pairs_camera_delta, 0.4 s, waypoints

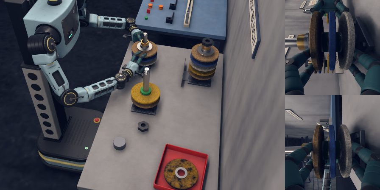R -5 -201 1856, 52 -58 63, -5 72 70, 69, tips 19 -42 131, 19 43 131, -19 43 131, -19 -43 131. L 5 -296 1947, 39 71 -59, -4 65 76, 69, tips 18 42 131, 19 -43 131, -19 -43 131, -19 42 131. Base. Camera 1291, 2 -69 -73

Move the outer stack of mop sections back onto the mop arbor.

R: position x=+1 y=-27 z=-29 rotation rx=+0.1 ry=+0.1 rz=+0.6 grip=-15 thumb thumb_x=+0 thumb_y=+33 thumb_z=-8 index index_x=+0 index_y=-49 index_z=-16 middle middle_x=+0 middle_y=-50 middle_z=-16 ring ring_x=+0 ring_y=+48 ring_z=-15 | L: position x=+1 y=-27 z=-29 rotation rx=+0.1 ry=+0.0 rz=+0.0 grip=-15 thumb thumb_x=+0 thumb_y=-32 thumb_z=-7 index index_x=+0 index_y=+49 index_z=-16 middle middle_x=+0 middle_y=+49 middle_z=-16 ring ring_x=+0 ring_y=-48 ring_z=-16 | base forward=-1 left=+1 turn_left=+0.0
